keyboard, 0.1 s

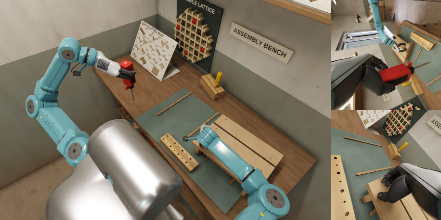R 180 833 500, -1 100 0, 32 0 95, 28, tips 14 26 125, 24 69 126, 6 68 126. L -160 507 635, 50 61 62, -78 0 63, 36, tips 15 -21 124, 24 -72 126, 6 -71 125. Base. Camera 959, 0 77 64, 100 0 0

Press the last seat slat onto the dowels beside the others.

R> f1 thumb 2 -1 0 L> x15
